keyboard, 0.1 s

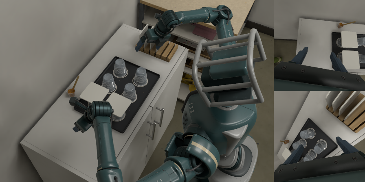R 83 1033 1033, -39 92 10, 84 31 43, 110. L -174 1011 604, -39 87 31, 62 0 78, 76. Base. Camera 2002, 2 80 60, 100 -3 0

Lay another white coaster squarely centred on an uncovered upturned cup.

R> d9 w17 i3 q3 j1
